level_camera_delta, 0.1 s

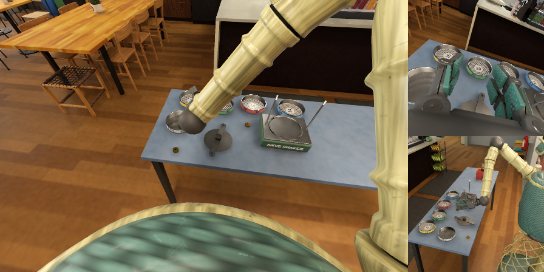R 5 462 578, 17 39 90, 99 -4 -17, 56. Base. Camera 701, 0 77 64, 100 0 0

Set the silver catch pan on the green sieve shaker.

R478545518493487503490
